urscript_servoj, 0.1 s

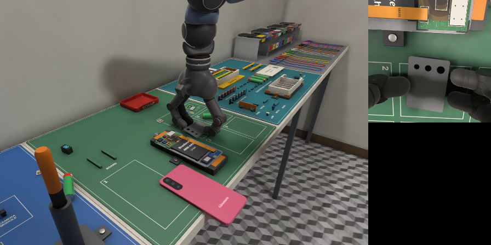R joints 124 20 -121 103 -66 27 144, 752 -50 4, 0 0 -100, 90 44 0, 46, tips 0 -35 159, 15 34 160, -15 33 160. Torso joints 462. Base. Camera 246 230 349, 79 -38 -49, -43 -90 1
servoj([2.1612, 0.3531, -2.1129, 1.7995, -1.1445, 0.4629, 2.5093])
rq_move(178)
set_thumb([0.000, -0.035, 0.159])
set_index([0.015, 0.034, 0.160])
set_middle([-0.015, 0.033, 0.160])
set_torso([0.462])
set_base([0.000, 0.000, 0.0000])

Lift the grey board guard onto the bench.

servoj([2.1620, 0.3525, -2.1129, 1.7998, -1.1452, 0.4629, 2.5095])
rq_move(172)
set_thumb([0.000, -0.037, 0.159])
set_index([0.015, 0.035, 0.160])
set_middle([-0.015, 0.034, 0.160])
